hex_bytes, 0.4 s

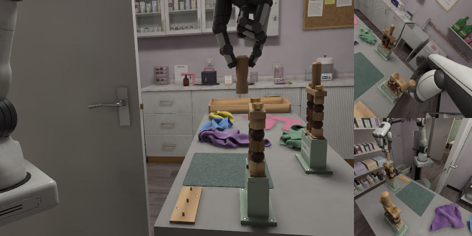R 145 14 685, -1 100 0, 100 1 5, 9, tips 21 45 176, 22 88 178, 9 64 90, -15 60 80, -31 59 72. Base. Camera 1187, -1 20 98, 100 5 0

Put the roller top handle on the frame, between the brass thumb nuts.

853AC38208047F9831FFF800800800800800800800800800800800800800800800800800800
